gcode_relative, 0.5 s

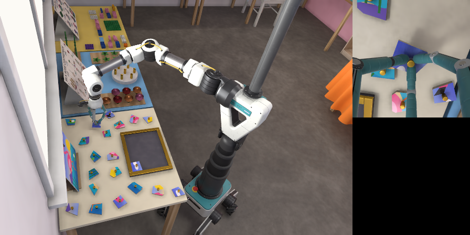R 439 -638 60, 0 0 -100, -75 -66 0, 8, tips 0 -11 199, 9 5 199, -9 5 200. Base. Camera 1061 311 1328, -58 -39 -72, -67 72 16

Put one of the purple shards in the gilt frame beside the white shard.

G91 G1 X-11.2 Y132.9 Z1.5 A-0.2 B0.2 C-32.7 S0.0
M100 (thumb) 0.0 2.0 -0.5
M100 (index) -2.9 -1.3 -0.5
M100 (middle) 2.3 -2.2 -1.1
